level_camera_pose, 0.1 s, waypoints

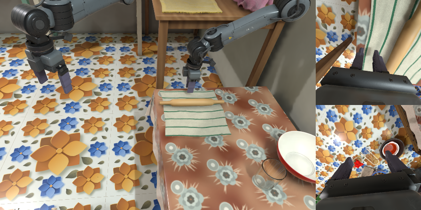R -315 455 544, 0 100 0, 91 0 -42, 94. L 183 664 795, 0 100 0, 7 0 -100, 28. Base. Camera 698, 3 70 71, 100 -4 0
R421614386500600500591500458094 L546666449500600500507500400028 B500500500

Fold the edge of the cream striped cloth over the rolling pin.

L546669449500600500508500400028
